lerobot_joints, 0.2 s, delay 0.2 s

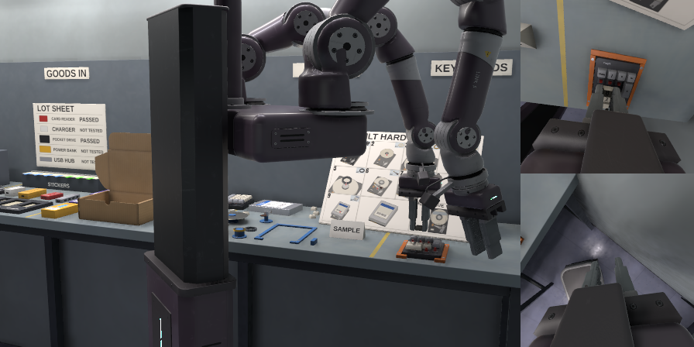R joints 20 31 51 109 -1 -30 -18, 339 -288 948, 30 -10 -95, -3 -100 10, 28. L joints -26 62 17 82 -2 18 67, 449 4 915, 2 0 -100, 64 -77 1, 17. Torso joints 888. Base. Camera -491 -983 1245, 45 88 -15, 89 -46 0
{"right_j1.pos": 19.6, "right_j2.pos": 31.3, "right_j3.pos": 51.4, "right_j4.pos": 109.0, "right_j5.pos": -0.6, "right_j6.pos": -30.2, "right_j7.pos": -18.2, "right_grip.pos": 30, "left_j1.pos": -25.7, "left_j2.pos": 61.7, "left_j3.pos": 17.3, "left_j4.pos": 81.6, "left_j5.pos": -1.9, "left_j6.pos": 18.4, "left_j7.pos": 67.2, "left_grip.pos": 18, "t1.pos": 888.5, "forward.pos": 0.0, "left.pos": 0.0, "turn_left.pos": 0.0}

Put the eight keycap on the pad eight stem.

{"right_j1.pos": 19.7, "right_j2.pos": 31.3, "right_j3.pos": 51.4, "right_j4.pos": 109.0, "right_j5.pos": -0.8, "right_j6.pos": -30.2, "right_j7.pos": -18.1, "right_grip.pos": 30, "left_j1.pos": -26.1, "left_j2.pos": 66.8, "left_j3.pos": 15.6, "left_j4.pos": 76.2, "left_j5.pos": -0.3, "left_j6.pos": 22.0, "left_j7.pos": 66.8, "left_grip.pos": 13, "t1.pos": 888.5, "forward.pos": 0.0, "left.pos": 0.0, "turn_left.pos": 0.0}
